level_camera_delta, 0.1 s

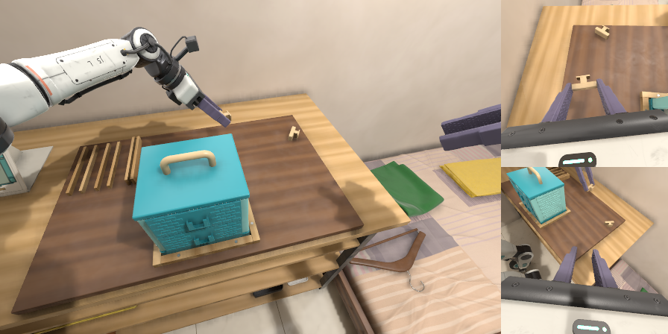R 323 222 274, -58 71 39, 56 0 83, 34. L -87 371 541, 53 81 27, 46 0 -89, 55. Base. Camera 487, 0 74 67, 100 0 0

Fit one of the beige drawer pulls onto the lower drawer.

R500500500 L500491500500500500490 B500500500
